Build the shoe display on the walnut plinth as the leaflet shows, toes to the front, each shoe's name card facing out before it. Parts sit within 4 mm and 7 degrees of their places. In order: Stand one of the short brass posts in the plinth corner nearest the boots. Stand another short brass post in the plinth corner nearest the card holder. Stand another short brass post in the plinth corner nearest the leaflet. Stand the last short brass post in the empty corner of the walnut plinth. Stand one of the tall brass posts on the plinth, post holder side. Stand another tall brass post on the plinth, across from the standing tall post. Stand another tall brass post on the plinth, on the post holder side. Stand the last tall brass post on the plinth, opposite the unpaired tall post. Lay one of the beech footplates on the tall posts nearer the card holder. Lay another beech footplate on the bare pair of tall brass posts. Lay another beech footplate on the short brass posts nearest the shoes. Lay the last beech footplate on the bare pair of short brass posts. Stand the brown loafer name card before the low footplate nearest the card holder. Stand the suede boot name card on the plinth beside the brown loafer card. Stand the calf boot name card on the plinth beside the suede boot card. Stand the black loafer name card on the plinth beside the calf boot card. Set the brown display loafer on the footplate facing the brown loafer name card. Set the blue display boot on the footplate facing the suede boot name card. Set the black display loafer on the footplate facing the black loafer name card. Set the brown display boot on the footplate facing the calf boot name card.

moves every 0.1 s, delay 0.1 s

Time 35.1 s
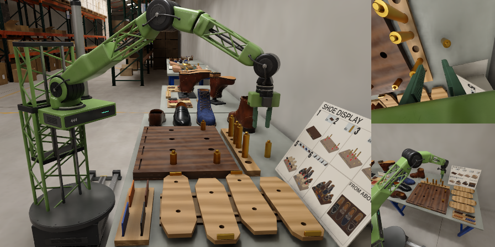C517 R578587518499600500600501508040e481483561

R519528511
R509523504
R502512501
R500505500
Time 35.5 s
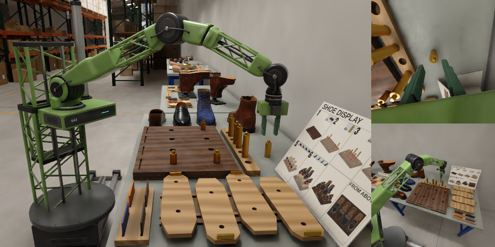C517 R585597522499600500600501508040e486491562

hold
hold
hold
R501506501
R501514501
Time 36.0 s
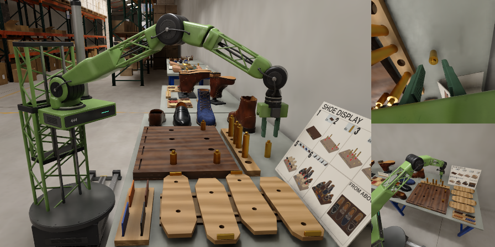C517 R585598523500600500600500508040e486492562

R501524500
R500529500
R500527500
R500518500
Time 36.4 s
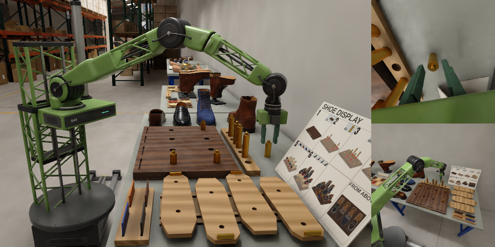C517 R585609523499600500600501508040e488497561

R500508500
hold
hold
hold
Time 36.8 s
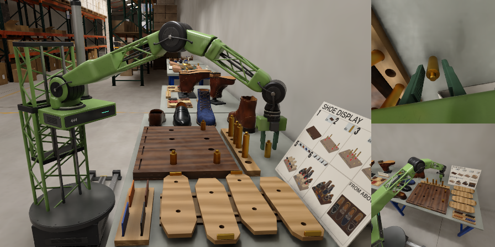C517 R586612523500600500600500508040e489498561

R500500500500500500476
hold
hold
hold
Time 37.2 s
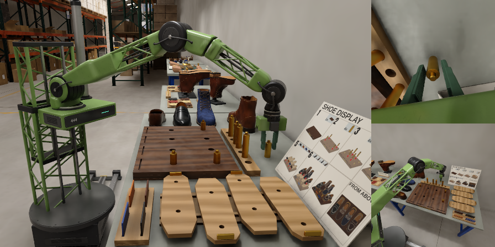C517 R586612523500600500600500508025e489498561

hold
hold
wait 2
R500494500
R499486500
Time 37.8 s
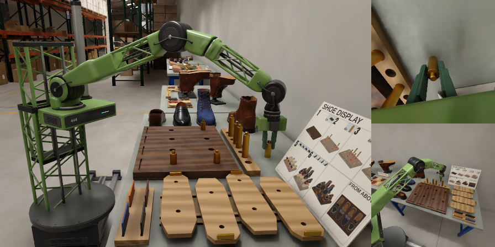C517 R586612523500600500600500508024e489498561

R497472502
R493461504
R486454509
R478455513
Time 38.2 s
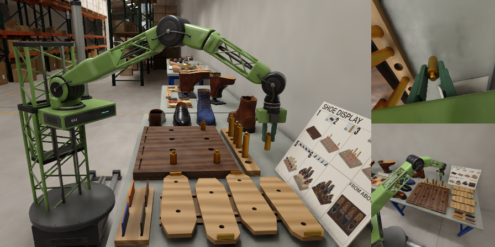C517 R583599524500600500600500508024e484486563

R471457516
R467460518
R464466521
R461472523
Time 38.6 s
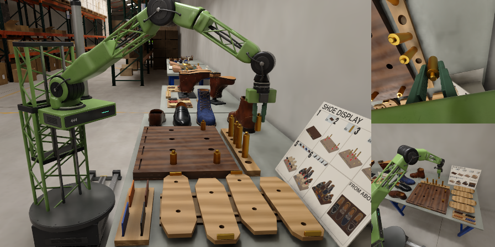C517 R571581531500600500600500508024e472464570

R457481525
R455490526
R454496527
R453499527
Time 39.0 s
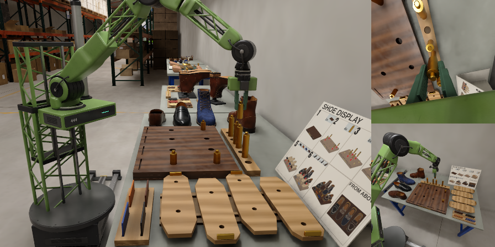C517 R552574542500600500600500508024e459446577

R453499528
R454500528
R454500528
R453501527
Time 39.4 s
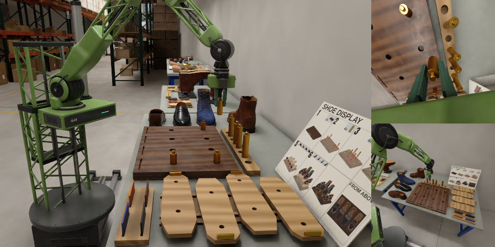C517 R532574554500600500600500508024e448434583

R453503527
R454507526
R456513526
R457518526
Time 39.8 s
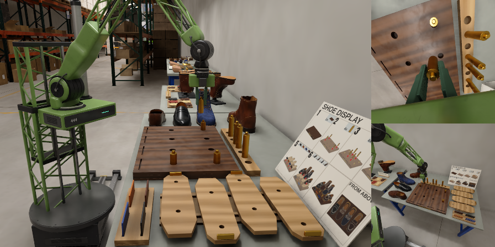C517 R512576565500600500600500508024e439425589

R458524525
R460526523
R461528522
R463528522
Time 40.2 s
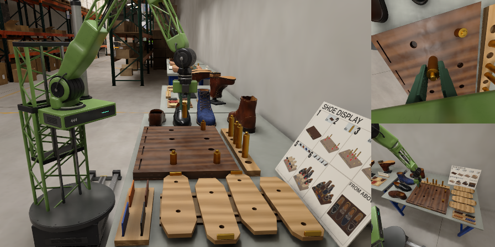C517 R494587576500600500600500508024e438424592

R470525518
R478520513
R488514507
R495508503
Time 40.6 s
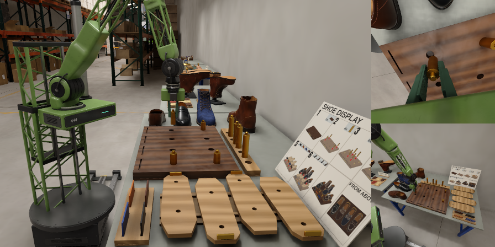C517 R482598583500600500600500508024e441426593

R499504500
R500501500
hold
hold
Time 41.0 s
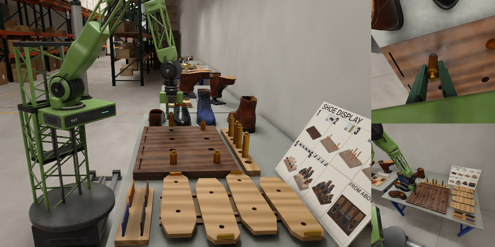C517 R481599583500600500600500508024e442427593

R500506500
R500512500
R500513500
R499509500
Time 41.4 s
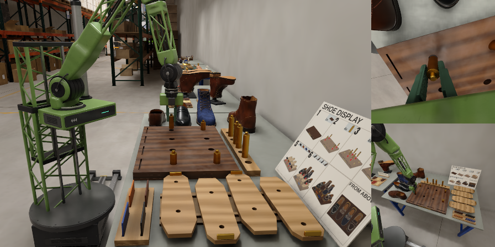C517 R481602583500600500600500508024e445430592

R500511500
R500514500
R500515500
R500511500
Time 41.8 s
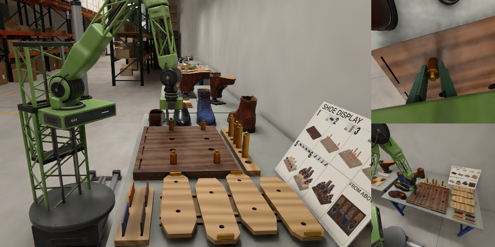C517 R481608583500600500600500508024e450434591

R500507500
hold
hold
R500501500500500500516
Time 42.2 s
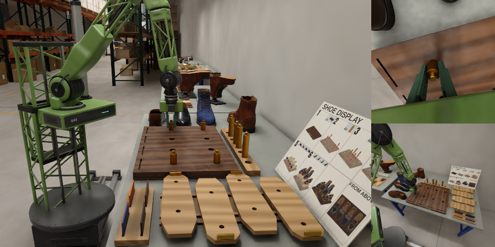C517 R481609583500600500600500508024e451435591

hold
hold
hold
R500499500
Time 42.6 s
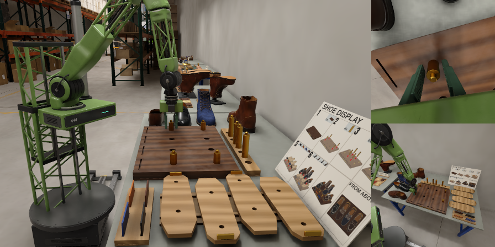C517 R481610583500600500600500508040e451435591

hold
R500496500
R500491500
R500479500
R500467500
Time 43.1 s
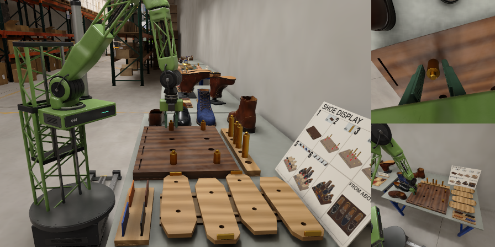C517 R481607583500600500600500508040e447432592

R502457500
R506452499
R517456497
R529467495
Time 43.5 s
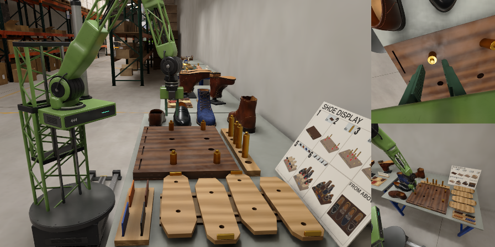C517 R483588582500600500600500508040e433420596

R542481493
R549492492
R553498491
R554501491
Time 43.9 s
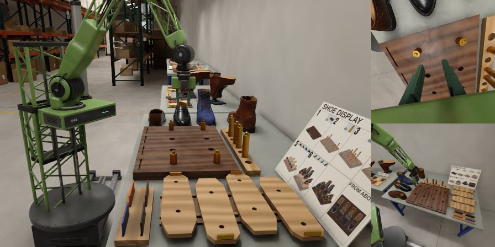C517 R505580579499600500600501508040e438424595

R553501490
R553501490
R553500490
R554500491
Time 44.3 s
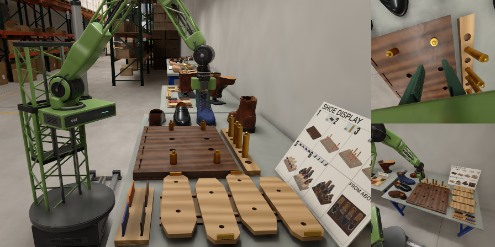C517 R525580575499600500600501508040e450433593

R553501491
R550501491
R542502492
R531503495
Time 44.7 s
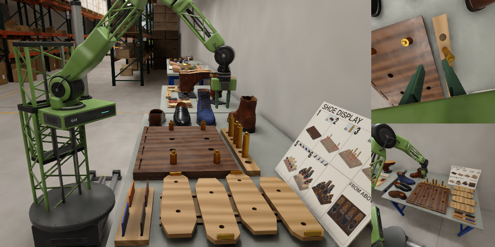C517 R547581572499600500600501508040e462444592

R519506497
R508510499
R502510500
hold
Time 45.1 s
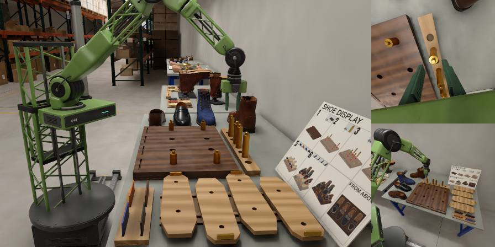C517 R554584571500600500600500508040e466449591

hold
hold
R500507499
R500514499
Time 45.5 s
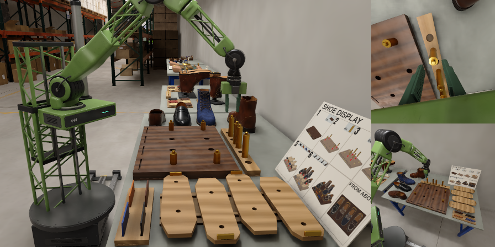C517 R554585571500600500600500508040e466449591

R500523500
R500528500
R500526500
R500519500
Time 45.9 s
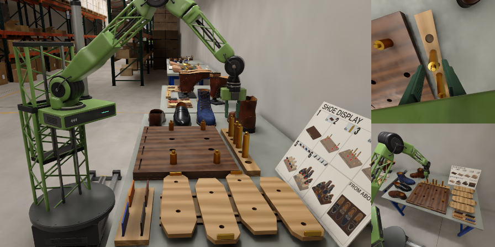C517 R554596571500600500600500508040e471455590

R500508500
hold
hold
hold
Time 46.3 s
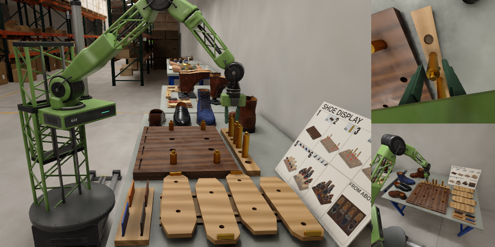C517 R554598571500600500600500508040e472456590

R500500500500500500476
hold
hold
hold
hold
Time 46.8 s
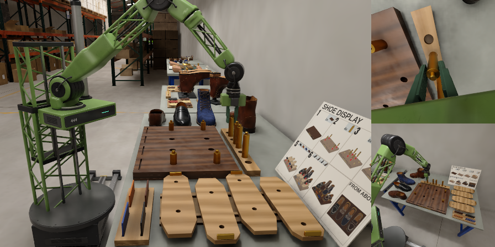C517 R554598571500600500600500508024e472456590

hold
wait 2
R500494500
R500487500
R499475500
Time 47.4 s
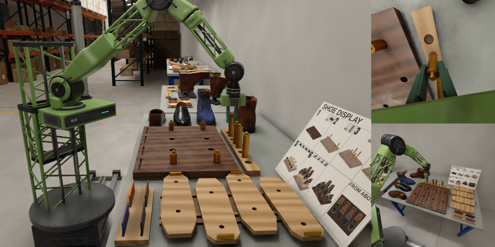C517 R554596571500600500600500508024e471455590

R497468498
R489470494
R480480488
R469490482
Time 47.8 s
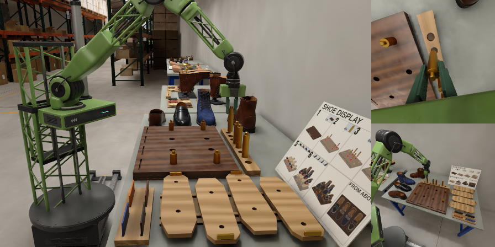C517 R551585569500600500600500508024e463447589

R461496478
R457499476
R457500475
R464500479
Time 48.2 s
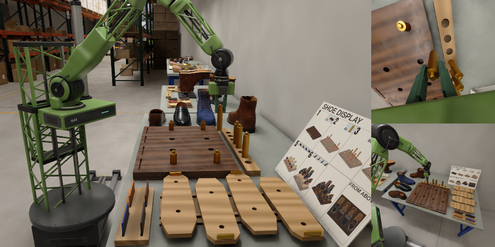C517 R534584559500600500600500508024e453439583

R473501485500500501500
R484505491
R493508496
R499506499
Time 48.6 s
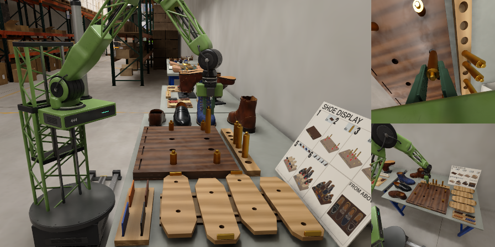C517 R524585553500600500600500508024e450437580

hold
hold
hold
R500506500
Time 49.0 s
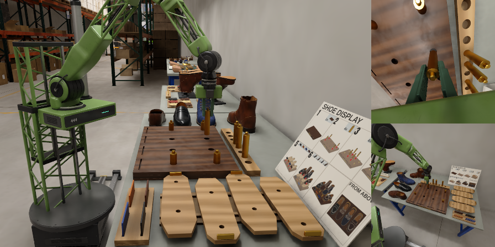C517 R524586553500600500600500508024e451437580

R500512500
R500513500
R500510501
R499511501
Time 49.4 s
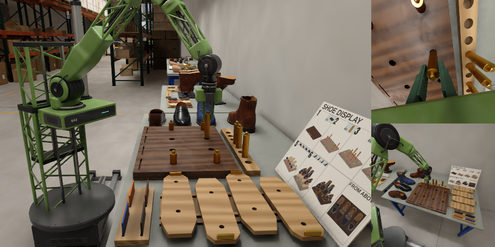C517 R524590553500600500600500508024e453440579

R500514500
R500514500
R500511500
R500506500
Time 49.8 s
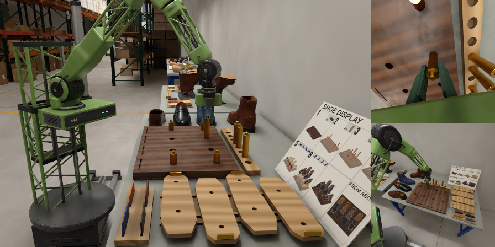C517 R524596553500600500600500508024e456443578

hold
hold
R500501500500500500516
hold
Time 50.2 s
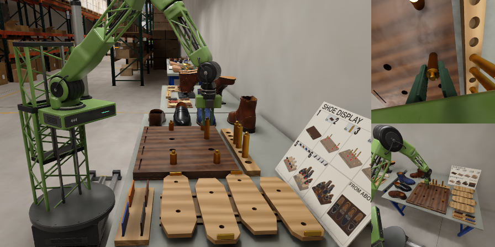C517 R524597553500600500600500508030e456443578

hold
hold
R500497500
R500492500
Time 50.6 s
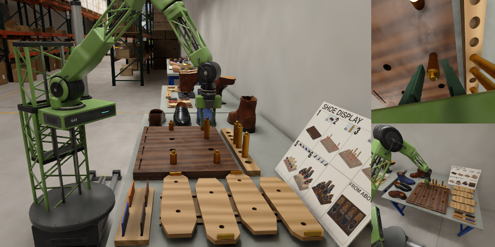C517 R524597553500600500600500508040e456443578

R500482500
R500471500
R501466499
R504468499
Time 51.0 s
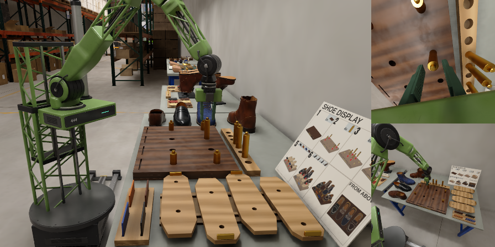C517 R524586553500600500600500508040e451437580

R512477497
R522487495
R532495492
R541499490
